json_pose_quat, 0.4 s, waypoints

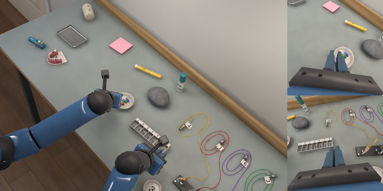R 542 -61 67, 70 6 -71, 9 -100 0, 7. L 587 239 48, 59 38 -71, 56 -83 3, 11. Camera 101 -351 1053, 45 41 -79, 74 -67 8
{"right": {"position": [0.542, -0.061, 0.067], "rotation": [0.016, -0.924, -0.042, -0.380], "gripper": 0.007}, "left": {"position": [0.587, 0.239, 0.048], "rotation": [0.098, -0.882, -0.278, -0.368], "gripper": 0.011}}

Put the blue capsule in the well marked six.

{"right": {"rotation": [0.017, -0.923, -0.048, -0.380], "gripper": 0.005}, "left": {"position": [0.636, 0.220, 0.044], "rotation": [0.083, -0.889, -0.265, -0.364]}}
